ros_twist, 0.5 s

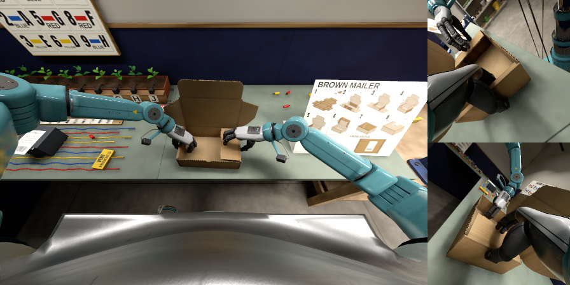R 391 -81 83, 10 32 -94, 27 90 33, 56, tips 14 10 124, 22 81 126, 4 80 125. L 411 130 20, 1 13 -99, 6 99 13, 26, tips 15 -26 125, 21 -67 125, 4 -67 126. Base. Head 0 57. Camera 93 -1 566, 54 0 -84, 0 -100 0

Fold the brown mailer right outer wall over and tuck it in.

right_twist: {linear: {x: 0.002, y: 0.002, z: -0.007}, angular: {x: -0.17, y: 0.03, z: 0.07}}
right_gripper: {position: 0.001}
right_thumb: {thumb_x: 0.006, thumb_y: 0.076, thumb_z: -0.023}
right_index: {index_x: -0.004, index_y: -0.052, index_z: -0.012}
right_middle: {middle_x: 0.000, middle_y: -0.028, middle_z: -0.007}
left_twist: {linear: {x: 0.000, y: 0.000, z: 0.000}, angular: {x: 0.00, y: 0.00, z: 0.00}}
left_gripper: {position: 0.033}
left_thumb: {thumb_x: 0.000, thumb_y: 0.000, thumb_z: 0.000}
left_index: {index_x: 0.000, index_y: 0.000, index_z: 0.000}
left_middle: {middle_x: 0.000, middle_y: 0.000, middle_z: 0.000}
cmd_vel: {linear: {x: 0.000, y: 0.000}, angular: {z: 0.000}}
head: {pan: 0.00, tilt: 0.00}
